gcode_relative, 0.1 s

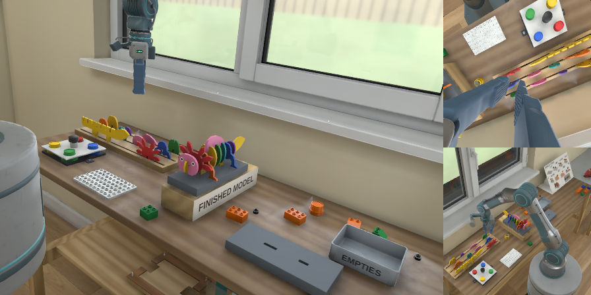R 544 152 236, 0 0 -100, 58 82 0, 17. Base. Camera -80 -763 481, 70 62 -35, 69 -72 10

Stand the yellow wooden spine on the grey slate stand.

G91 G1 X-1.1 Y17.2 Z-6.2 A0.0 B0.0 C-4.0 S16.5
